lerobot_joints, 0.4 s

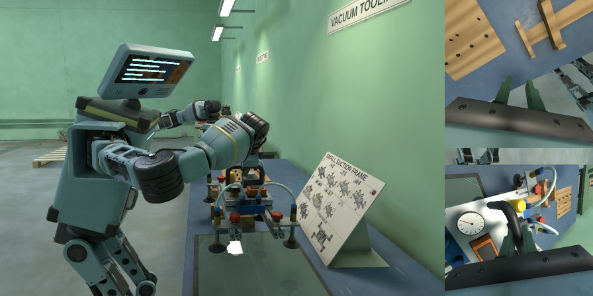R joints 106 58 -71 98 119 -82 41, 489 -226 257, -2 61 -79, 0 79 61, 16. L joints 111 70 -73 114 -82 105 3, 416 362 230, 1 0 -100, -67 -74 0, 30. Torso joints 461. Base. Camera 336 -1146 529, 8 98 -20, 100 -9 -1
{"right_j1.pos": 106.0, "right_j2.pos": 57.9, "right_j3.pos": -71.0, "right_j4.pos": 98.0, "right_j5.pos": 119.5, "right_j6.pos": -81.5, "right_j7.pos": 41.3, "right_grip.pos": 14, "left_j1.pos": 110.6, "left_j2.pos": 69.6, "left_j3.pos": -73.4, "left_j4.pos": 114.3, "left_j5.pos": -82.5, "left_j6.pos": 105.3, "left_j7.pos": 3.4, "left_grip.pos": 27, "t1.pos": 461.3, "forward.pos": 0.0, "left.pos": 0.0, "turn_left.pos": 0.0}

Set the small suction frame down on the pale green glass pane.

{"right_j1.pos": 106.3, "right_j2.pos": 64.7, "right_j3.pos": -70.2, "right_j4.pos": 88.9, "right_j5.pos": 122.6, "right_j6.pos": -90.3, "right_j7.pos": 28.8, "right_grip.pos": 0, "left_j1.pos": 110.5, "left_j2.pos": 70.0, "left_j3.pos": -73.4, "left_j4.pos": 114.6, "left_j5.pos": -82.5, "left_j6.pos": 105.2, "left_j7.pos": 3.3, "left_grip.pos": 27, "t1.pos": 462.1, "forward.pos": 0.1, "left.pos": 0.1, "turn_left.pos": 0.0}
